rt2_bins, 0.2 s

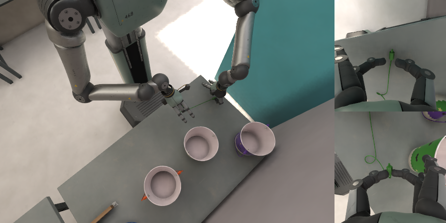R 417 -7 128, 41 27 -87, 90 -27 34, 4, tips 0 -12 129, 23 78 145, 0 10 131, -23 78 145. L 457 217 22, -5 1 -100, 97 -24 -5, 18, tips 0 19 129, 23 -101 131, 0 -17 131, -23 -100 131. Base. Camera 648 -282 1029, -27 21 -94, 62 78 -1

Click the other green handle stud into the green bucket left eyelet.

0 128 128 128 128 128 128 255 128 128 128 128 128 128 128 128 128 128 128 128 128 127 124 128 128 126 218 128 128 128 128 128 128 128 128 128 128 128 128 128 128 128
